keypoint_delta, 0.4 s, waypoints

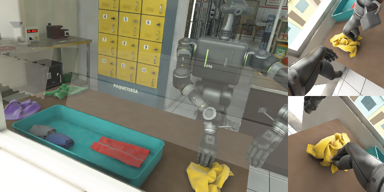R 343 644 830, 0 100 -3, -25 -3 -97, 0, tips 13 40 124, 22 47 125, 2 47 125, -13 47 122, -27 49 109. L 508 557 776, 0 100 0, 89 0 46, 47, tips 15 -16 125, 21 -77 126, 4 -78 125, -12 -79 122, -28 -80 109. Base. Camera 1463, 3 38 92, 100 -9 0

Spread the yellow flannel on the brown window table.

R492466518498500500498500500t506535482i496480490m503491494l500500500 L499500503504500502496500498t500500500i500500500m500500500r500500500l500500500 B500500500
